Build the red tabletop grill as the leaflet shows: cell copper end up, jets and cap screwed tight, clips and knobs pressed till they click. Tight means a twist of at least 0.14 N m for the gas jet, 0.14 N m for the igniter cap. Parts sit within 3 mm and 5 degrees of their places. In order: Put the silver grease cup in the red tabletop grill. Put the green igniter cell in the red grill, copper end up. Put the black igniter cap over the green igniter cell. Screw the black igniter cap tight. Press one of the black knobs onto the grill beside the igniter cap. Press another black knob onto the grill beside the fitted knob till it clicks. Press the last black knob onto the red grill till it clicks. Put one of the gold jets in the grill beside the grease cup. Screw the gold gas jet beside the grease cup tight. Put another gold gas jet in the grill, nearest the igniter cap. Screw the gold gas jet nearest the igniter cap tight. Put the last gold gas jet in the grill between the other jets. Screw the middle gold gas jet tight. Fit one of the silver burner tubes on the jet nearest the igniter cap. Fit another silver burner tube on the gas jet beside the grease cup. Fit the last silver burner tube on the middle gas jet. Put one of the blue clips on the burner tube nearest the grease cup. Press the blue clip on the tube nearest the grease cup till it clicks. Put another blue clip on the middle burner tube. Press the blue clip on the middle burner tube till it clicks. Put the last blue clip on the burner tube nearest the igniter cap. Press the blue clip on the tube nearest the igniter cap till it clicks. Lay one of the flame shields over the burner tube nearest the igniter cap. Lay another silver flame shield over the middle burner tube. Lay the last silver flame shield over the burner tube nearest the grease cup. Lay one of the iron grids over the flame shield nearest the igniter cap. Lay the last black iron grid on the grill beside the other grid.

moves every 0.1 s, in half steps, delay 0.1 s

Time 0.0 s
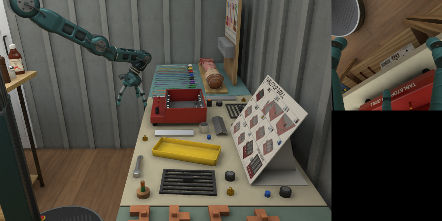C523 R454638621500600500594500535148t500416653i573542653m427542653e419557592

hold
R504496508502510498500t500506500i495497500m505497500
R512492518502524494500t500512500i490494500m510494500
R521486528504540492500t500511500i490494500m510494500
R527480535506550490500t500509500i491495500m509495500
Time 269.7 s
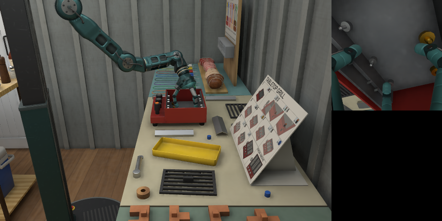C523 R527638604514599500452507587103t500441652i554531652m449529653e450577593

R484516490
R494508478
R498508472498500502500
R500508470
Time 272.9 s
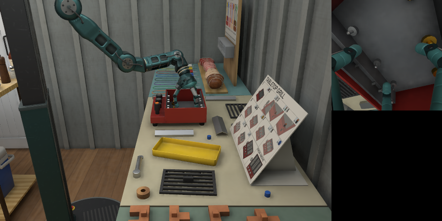C523 R528636601513599499452507588104t500441652i554531652m449529653e451577591

hold
hold
hold
R500500500
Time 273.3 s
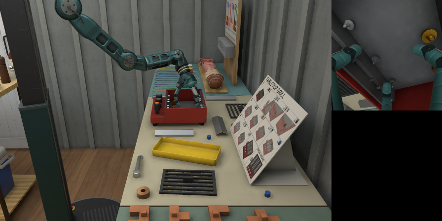C523 R529636603514599499452507588101t500441652i551530652m449529653e452576593

hold
R492508508
R476522522
R470528518
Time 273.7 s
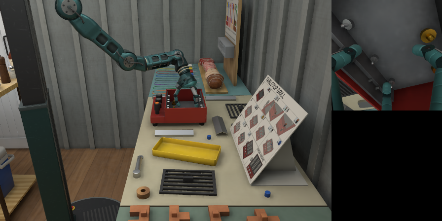C523 R528637604514599500452507588101t500441652i551530652m449529653e452576593

R478522498
R492512480
R498510472500500500500
R498508470i504502501
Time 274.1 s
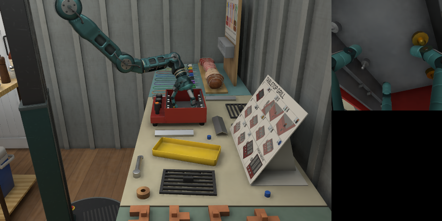C523 R525640604514599500453507588097t500441652i546527652m449529653e448579593

R494508474i507504501
R488508472i508504501
R478508474i509505500
R484504476i512507500
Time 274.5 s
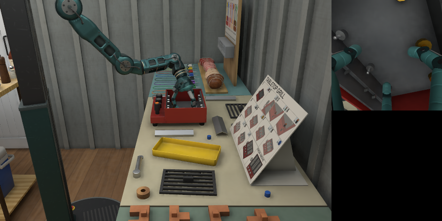C523 R524640600514599500453507588095t500441652i543525653m449529653e446581590

R502492478i514508500
R520484494i515509499
R534476524i504502499
R522488544i497498500
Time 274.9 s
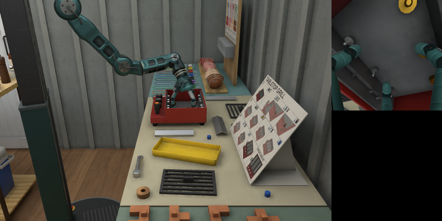C523 R527638599514599500452507588106t500441652i557533652m449529653e449579591

R494512550i494497500
R474526532
R478520500
R490510480
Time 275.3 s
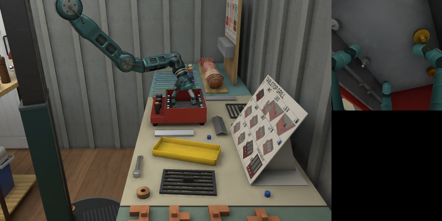C523 R525640606514599500452507588101t500441652i551529652m449529653e448578594

R498508474
R500508472
R498508476i506503500
R494508478i507504500
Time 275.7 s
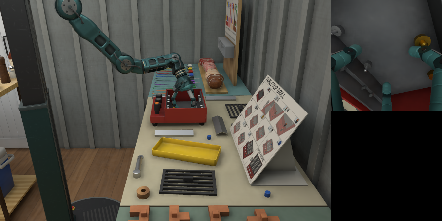C523 R525640603514599500453506588097t500441652i546527652m449529653e448579592

R488508476i508505500
R482508478i510506500
R478506484i511507500
R488500488i513508500
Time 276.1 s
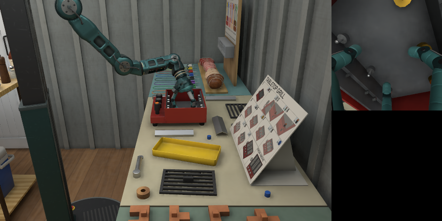C523 R524641599514599500453507588096t500441652i544525652m449529653e447581590

R504490484i515509500
R522480498i514508499
R532474522i506503499
R520488542i496498500
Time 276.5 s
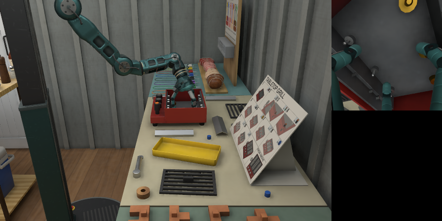C523 R526638598514599500452507588107t500441652i558534652m449529653e447581589

R494512548i493496500
R476526532
R478520502i496498500
R490510482
